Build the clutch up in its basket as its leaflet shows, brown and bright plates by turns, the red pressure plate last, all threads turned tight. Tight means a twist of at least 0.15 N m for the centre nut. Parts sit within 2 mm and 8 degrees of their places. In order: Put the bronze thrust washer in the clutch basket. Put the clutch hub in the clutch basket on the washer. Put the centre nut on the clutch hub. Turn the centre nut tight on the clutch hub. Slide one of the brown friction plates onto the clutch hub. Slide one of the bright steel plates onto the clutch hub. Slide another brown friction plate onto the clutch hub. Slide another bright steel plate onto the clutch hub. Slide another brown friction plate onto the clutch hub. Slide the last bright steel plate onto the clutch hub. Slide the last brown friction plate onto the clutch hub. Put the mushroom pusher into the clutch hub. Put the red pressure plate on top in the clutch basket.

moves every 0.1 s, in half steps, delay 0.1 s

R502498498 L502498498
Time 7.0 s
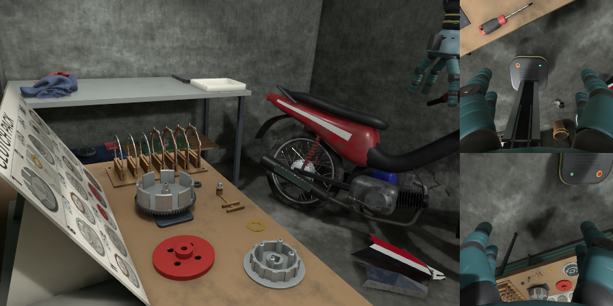C522 R619524426500600500510500401112t519434631i519566631m481566631r481434631e684502449 L599525333500600500490500599112t519566631i519434631m481434631r481566631e623480261

B501499500
B502495502
B505489504
B507484506
B510479508
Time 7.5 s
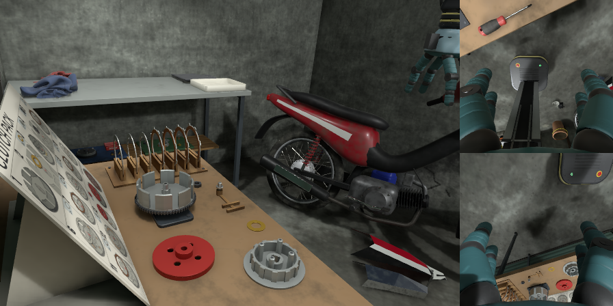C522 R616524428500600500511500401112t519434631i519566631m481566631r481434631e681502452 L597525335500600500489500599112t519566631i519434631m481434631r481566631e621480264

B512473510
B515468511
L502500500 B517463513
B519459515
B520455516
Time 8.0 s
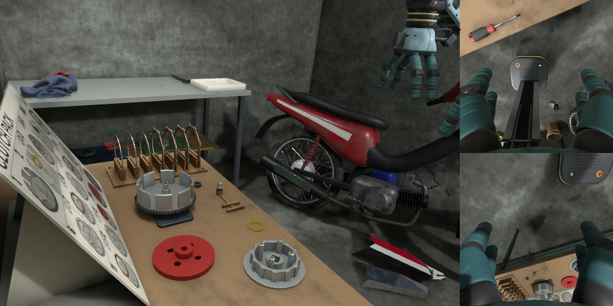C522 R602524441500600500515500401112t519434631i519566631m481566631r481434631e666502467 L587525347500600500485500599112t519566631i519434631m481434631r481566631e615480277

B522452517
B525448519
B527444521
B528441521
B528439522
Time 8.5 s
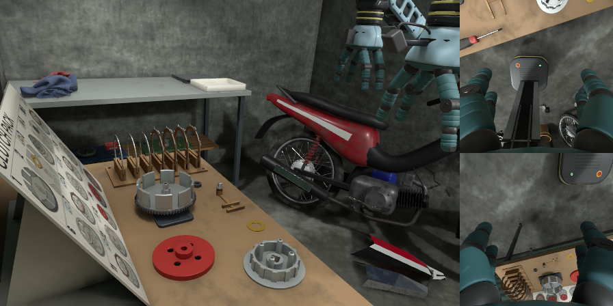C522 R576524461500600500523500403112t519434631i519566631m481566631r481434631e640502490 L567525367500600500477500597112t519566631i519434631m481434631r481566631e602480296

B529437523
B530436523
B531435523
B531434524
B532434525
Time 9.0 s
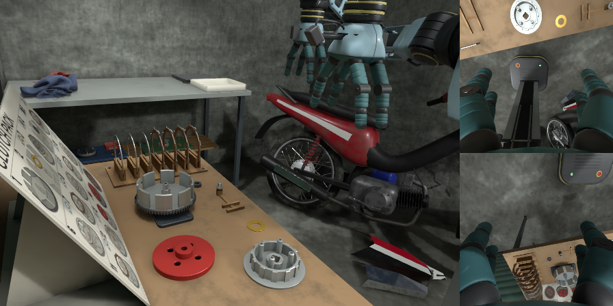C522 R545524481500600500531500405112t519434631i519566631m481566631r481434631e607502515 L545525386500600500469500595112t519566631i519434631m481434631r481566631e585480319

B531434524
B531435523
B530436523
B529438523
R504498497 B528440522
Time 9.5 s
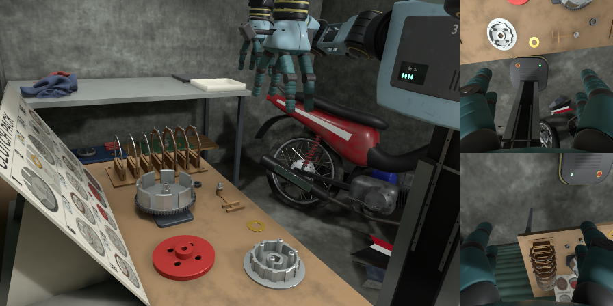C522 R513524498500600500539500408112t519434631i519566631m481566631r481434631e572502537 L521525404500600500461500592112t519566631i519434631m481434631r481566631e567480340

B527443521
B526446520
B524449518
B522452517
B520456516
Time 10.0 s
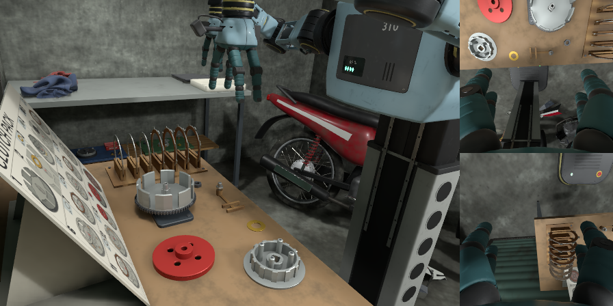C522 R487524510500600500545500411112t519434631i519566631m481566631r481434631e542502553 L500525416500600500455500589112t519566631i519434631m481434631r481566631e550480356

B518460515
B516465512
B514470510
B512475509
B509480508
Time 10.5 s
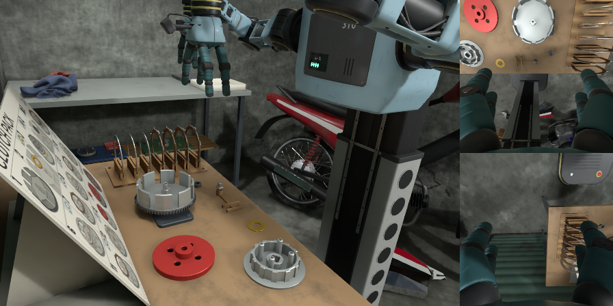C522 R471524516500600500548500412112t519434631i519566631m481566631r481434631e522502562 L488525423500600500452500588112t519566631i519434631m481434631r481566631e539480365

B506486505
B504492503
hold
hold
hold
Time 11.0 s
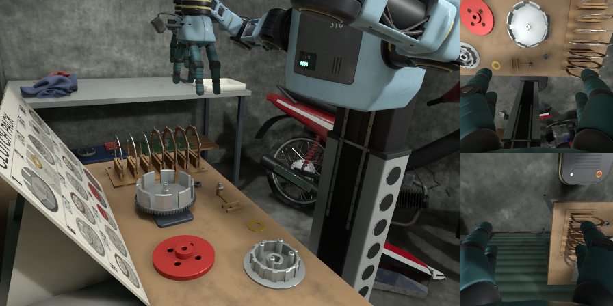C522 R467524517500600500549500413112t519434631i519566631m481566631r481434631e518502564 L485525424500600500451500587112t519566631i519434631m481434631r481566631e536480367

hold
L502500502
hold
hold
hold
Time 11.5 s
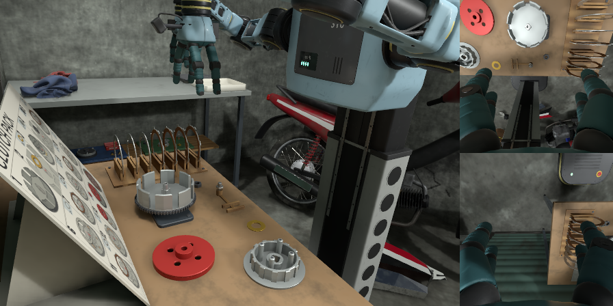C522 R467524517500600500549500413112t519434631i519566631m481566631r481434631e518502564 L485525424500600500451500587112t519566631i519434631m481434631r481566631e536480368

hold
R502500498
R497504492498500502500
R492508485497500505500
R484512476493500507500
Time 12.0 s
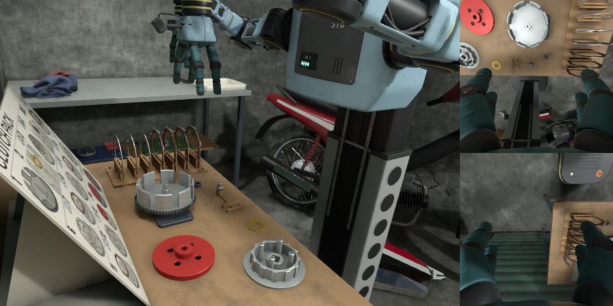C522 R466525516500600499549500413112t519434631i519566631m481566631r481434631e517502564 L485525424500600500451500587112t519566631i519434631m481434631r481566631e536480368

R477516467490500512500e489508494
R469520456486498514500e485514492
R463524445485498518500e483518492
R458528434483498521500e481516493
R452528424479498523500e478516491
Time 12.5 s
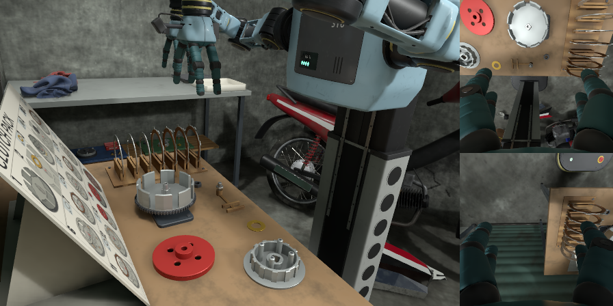C522 R460529508491599491550497413112t519434631i519566631m481566631r481434631e515504563 L485525424500600500451500587112t519566631i519434631m481434631r481566631e536480368

R449528415476496526500e476516487
R447526405474494528500e471516484
R448524395472492532500e471514484
R449520386469490535500e471512484
R451516378467488537500e469510482
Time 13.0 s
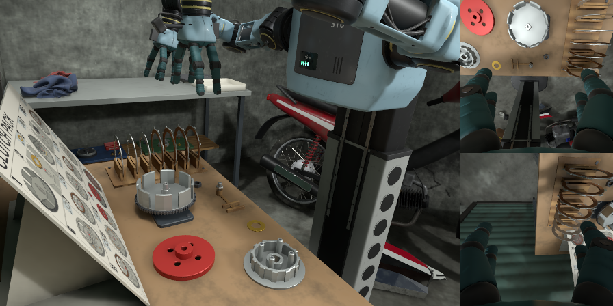C522 R448535487473593474555492417112t519434631i519566631m481566631r481434631e509506560 L485525424500600500451500587112t519566631i519434631m481434631r481566631e536480368

R457510373463484538500e469508480
R464504368462482540500e469504480
R474500366460478540500e471506480
R486494367460476540500e473502484
R494480367454474543500e478500487
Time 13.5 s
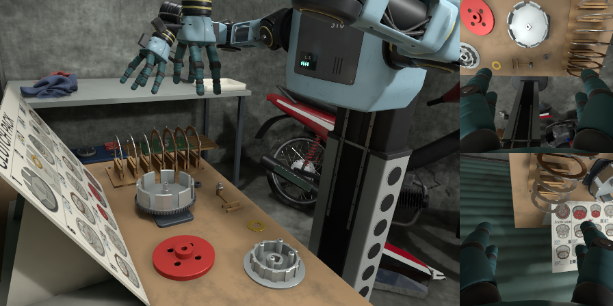C522 R441536462457575450567489426112t519434631i519566631m481566631r481434631e502505556 L485525424500600500451500587112t519566631i519434631m481434631r481566631e536480368

R492446364439474550500
R486398369422470560500e484500488
R492352382413460570500e489494494
R517324400415448579500e491484497
R554318425419438583500
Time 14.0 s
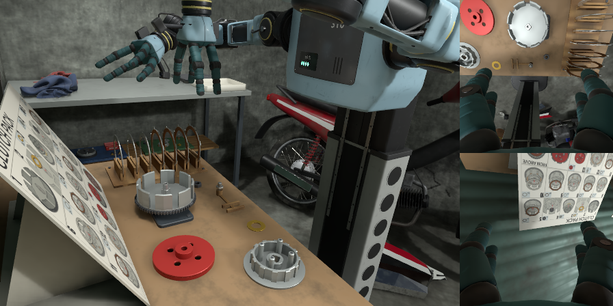C522 R439513439453522415586491450112t519434631i519566631m481566631r481434631e499504554 L485525424500600500451500587112t519566631i519434631m481434631r481566631e536480368

R594330450426426584500
R632350474434416571500
R645382499449410538500
R642420515472408502500
R626456530500412474500e505470505 Le498500500
